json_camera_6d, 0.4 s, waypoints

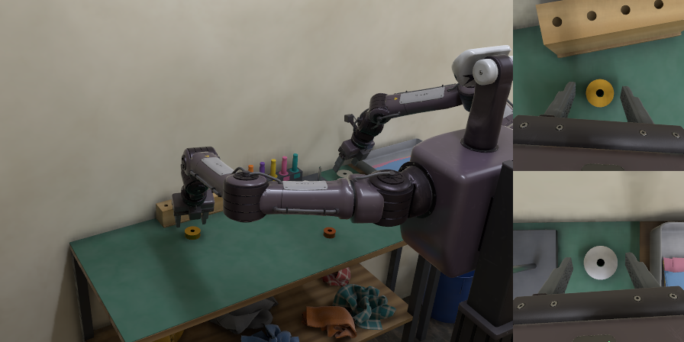R 304 -20 2090, -27 62 74, 81 -26 52, 75. L -188 144 1762, -14 59 79, 96 -10 25, 64. Base. Camera 1038, 4 -87 -49
{"right": {"position": [0.304, -0.020, 2.090], "rotation": [-0.513, -0.744, 0.429, 0.813, -0.261, 0.520], "gripper": 0.075}, "left": {"position": [-0.188, 0.144, 1.762], "rotation": [-0.229, -0.799, 0.556, 0.963, -0.103, 0.249], "gripper": 0.064}, "base": [0.000, 0.000, 0.000]}

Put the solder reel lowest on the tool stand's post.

{"right": {"position": [0.302, -0.008, 2.099], "rotation": [-0.512, -0.745, 0.428, 0.814, -0.261, 0.519], "gripper": 0.075}, "left": {"position": [-0.189, 0.157, 1.769], "rotation": [-0.232, -0.800, 0.554, 0.962, -0.105, 0.251], "gripper": 0.064}, "base": [0.000, -0.001, 0.000]}
